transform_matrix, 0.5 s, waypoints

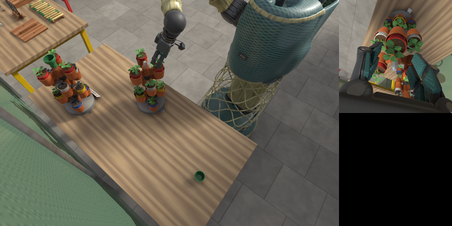R 646 -195 423, 16 -30 -94, 89 45 1, 63. Base. Camera 1063 400 1129, -32 -39 -86, -78 63 0
matrix: -0.424 0.892 0.157 0.646 0.841 0.452 -0.297 -0.195 -0.336 0.006 -0.942 0.423; gripper: 0.063
base: 0.000 0.000 0.000

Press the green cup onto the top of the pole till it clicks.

matrix: -0.456 0.878 0.142 0.624 0.842 0.478 -0.250 -0.086 -0.288 0.006 -0.958 0.421; gripper: 0.078
